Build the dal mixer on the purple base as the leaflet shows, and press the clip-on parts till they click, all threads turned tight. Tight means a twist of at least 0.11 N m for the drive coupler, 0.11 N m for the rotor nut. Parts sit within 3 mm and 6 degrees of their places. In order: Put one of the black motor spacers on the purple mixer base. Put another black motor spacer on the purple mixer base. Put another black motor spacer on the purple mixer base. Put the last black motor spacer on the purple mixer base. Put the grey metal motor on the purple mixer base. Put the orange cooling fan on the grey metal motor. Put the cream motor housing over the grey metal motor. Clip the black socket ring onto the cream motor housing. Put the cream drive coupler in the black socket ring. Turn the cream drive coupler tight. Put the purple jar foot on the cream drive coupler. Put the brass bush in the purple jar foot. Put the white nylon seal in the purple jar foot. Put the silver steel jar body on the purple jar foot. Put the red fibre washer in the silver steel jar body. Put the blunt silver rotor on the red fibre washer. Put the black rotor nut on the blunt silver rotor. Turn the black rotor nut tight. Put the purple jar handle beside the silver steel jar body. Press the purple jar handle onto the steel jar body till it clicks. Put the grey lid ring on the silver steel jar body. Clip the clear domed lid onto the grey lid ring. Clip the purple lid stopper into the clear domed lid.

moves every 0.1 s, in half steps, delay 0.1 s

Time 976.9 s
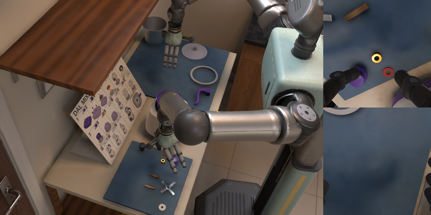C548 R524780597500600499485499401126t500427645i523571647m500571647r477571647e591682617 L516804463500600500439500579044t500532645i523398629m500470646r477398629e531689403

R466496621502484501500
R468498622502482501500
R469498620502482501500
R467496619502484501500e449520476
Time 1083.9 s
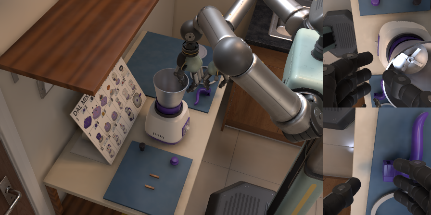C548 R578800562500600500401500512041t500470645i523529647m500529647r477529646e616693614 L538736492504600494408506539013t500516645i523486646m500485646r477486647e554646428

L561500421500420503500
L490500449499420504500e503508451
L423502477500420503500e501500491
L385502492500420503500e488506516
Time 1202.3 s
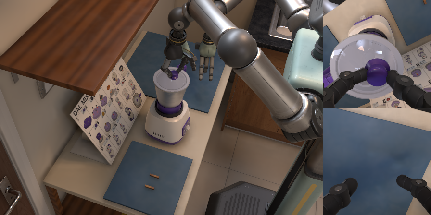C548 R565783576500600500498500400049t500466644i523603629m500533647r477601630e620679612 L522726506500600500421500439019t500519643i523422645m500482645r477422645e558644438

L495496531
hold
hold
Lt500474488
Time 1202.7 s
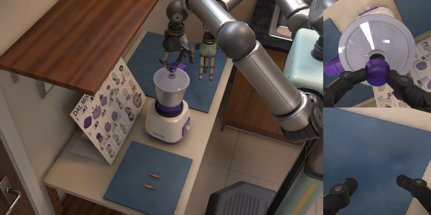C548 R565783575500600500498500400049t500466644i523603629m500533647r477601630e620679612 L521726510500600501421500439019t500519643i523422645m500482645r477422645e558645443

hold
L501502498
L501506498
L502510497
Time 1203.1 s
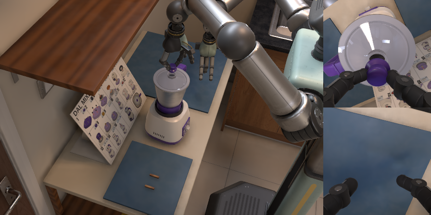C548 R565783575500600500498500400049t500466644i523603629m500533647r477601630e620679612 L521726511500600501421500439019t500519644i523422645m500483645r477422645e558645443

L502510494
L502510494m500540476
L503510495
L502508497t500474488
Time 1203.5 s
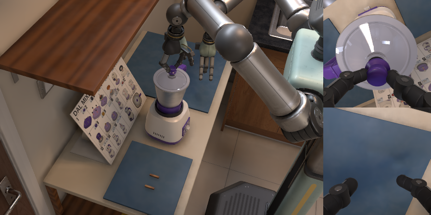C548 R565783575500600500498500400049t500466644i523603629m500533647r477601630e620679612 L521729510500600501421500439019t500519644i523422645m500483645r477422645e556646442

L502510497
L502510497
L502510497
L502510497
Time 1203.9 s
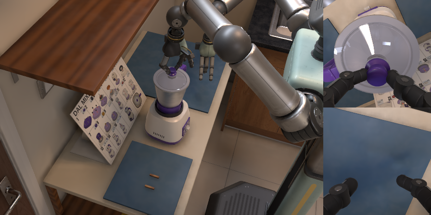C548 R565783575500600500498500400049t500466644i523603629m500533647r477601630e620679613 L521731510500600501421500439019t500519644i523422645m500482645r477422645e555647442

L502508497
L502498497
hold
hold
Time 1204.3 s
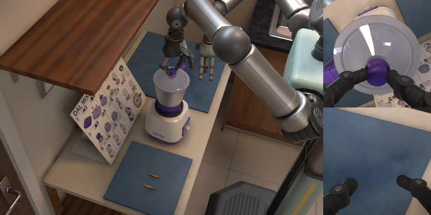C548 R565783575500600500498500400049t500466644i523603629m500533647r477601630e620679612 L521732510500600501421500439019t500519644i523422645m500483645r477422645e555647442

hold
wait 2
L501500496t500475489i500501500m500537480
L501506496t500479491m500532484
L502510497t500481492m500529486
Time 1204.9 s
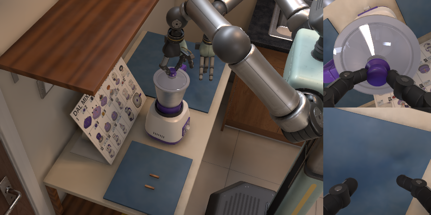C548 R565783575500600500498500400049t500466644i523603629m500533647r477601630e620679613 L521732510500600501421500439019t500519644i523423645m500482645r477422645e555647442

L502516497t500483493m500526488
L502520497t500484494m500524489
L501524496t500485495m500523491
L501524496t500486496m500522492
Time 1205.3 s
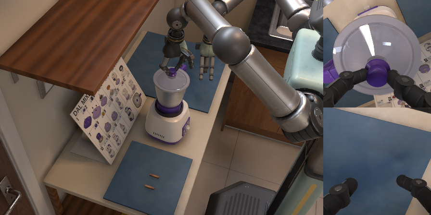C548 R565782575500600500498500400049t500466644i523603629m500533647r477601630e620679612 L521732510499600501421500439020t500520644i523423645m500482645r477422645e554648441

L501526496m500521493
Lt500487496
L501528496m500520493
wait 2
Lm500519494
hold
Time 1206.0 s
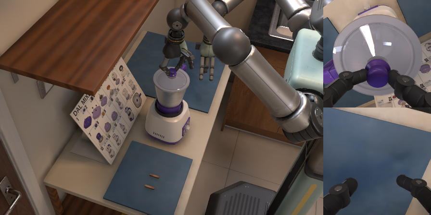C548 R565783575500600500498500400049t500466644i523603629m500533647r477601630e620679612 L521733510499600502421501439020t500520644i523423645m500482644r477422645e554648441

hold
L499524494t500487496
L499516494
L501510496
L501504496
L501500496
hold
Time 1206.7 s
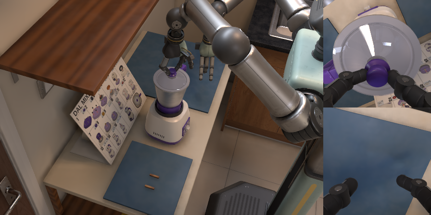C548 R565783575500600500498500400049t500466644i523603629m500533647r477601630e620679612 L521732510500600501421500439020t500520644i523423645m500482645r477422645e555648442

hold
L502498497
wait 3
Lt500489496m500517494
Lt500495499m500507498
Lt500501500m500500501
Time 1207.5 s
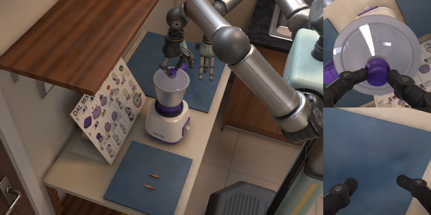C548 R565782575500600500498500400049t500466644i523603629m500533647r477601630e620679612 L521732510500600501421500439024t500522645i523423645m500480646r477422645e555648442

Lm500499500
Lt500501500
Lm500500499
Lt500502500i500498499m500498500r500498499
Lt500507500i500493497m500494500r500493497
Lt500509500i500487493m500490501r500486492
Lt500507500i500486492m500493501r500485491
Li500487491r500487491
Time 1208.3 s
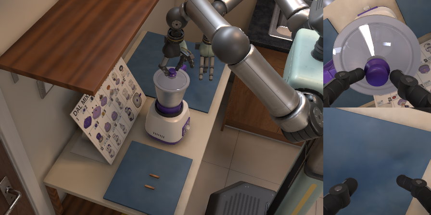C548 R565783575500600500498500400049t500466644i523603629m500533647r477601630e620679612 L521732510500600501421500439034t500527645i523416642m500475646r477415642e555648442

Lt500501500i500489493r500489491
Li500492494r500492493
L502490497i500494495
L501478496i500497497r500497498
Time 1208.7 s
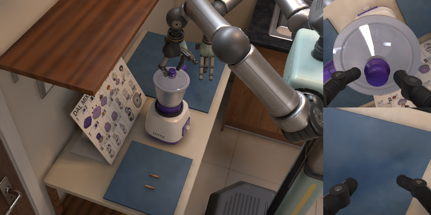C548 R565783575500600500498500400049t500466644i523603629m500533647r477601630e620679612 L521732510500600501421500439041t500530645i523400632m500471647r477400631e555647442

L504454491
L507432483i500496496
L522442452
L540470413i500496496e523466416
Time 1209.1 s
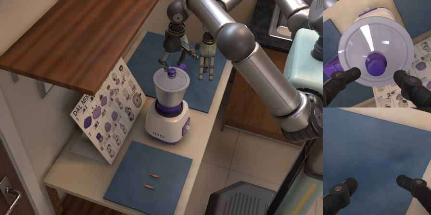C548 R565783575500600500498500400049t500466644i523603629m500533647r477601630e620679612 L522721508500600501421500439041t500530645i523401633m500471647r477398629e559642437

L549494385i500496496e523472391
L551504379e519488386
L550506388498500499500
L547506399i500496496
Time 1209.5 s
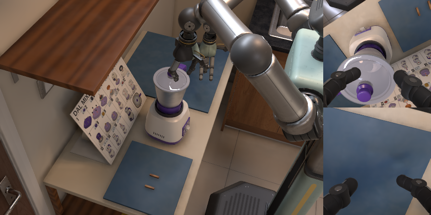C548 R565782575500600500498500400049t500466644i523603629m500533647r477601630e620679612 L531720488500600501421500439041t500530645i523402633m500471647r477398629e563638417

L538506422
L523502450
L513500475
L506500492i500496496
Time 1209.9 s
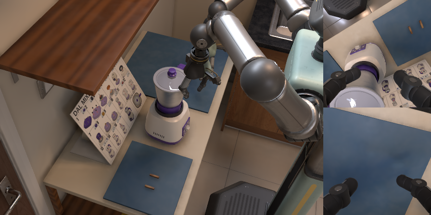C548 R565782575500600500498500400049t500466644i523603629m500533647r477601630e620679612 L539721470500600500421500439041t500530645i523402633m500471647r477398629e567640399

hold
hold
hold
Li500496496
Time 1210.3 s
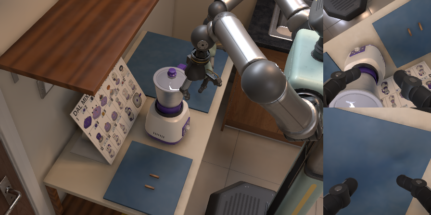C548 R565783575500600500498500400049t500466644i523603629m500533647r477601630e620679612 L539722470500600500421500439041t500530645i523402634m500471647r477398629e567640399

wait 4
Li500496497
hold
hold
Li500496496
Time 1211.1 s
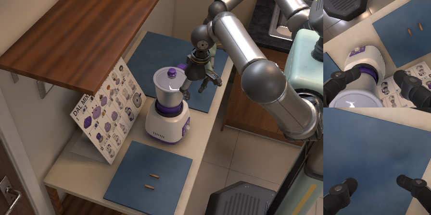C548 R565783575500600500498500400049t500466644i523603629m500533647r477601630e620679612 L539722470500600500421500439041t500530645i523401633m500471647r477398629e567640399

hold
Li500496497
Li500497498
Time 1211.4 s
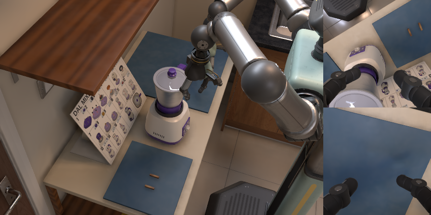C548 R565783575500600500498500400049t500466644i523603629m500533647r477601630e620679612 L539721470500600500421500439041t500530645i523401632m500471647r477398629e567640399

Li500497497
hold
Li500498498
done
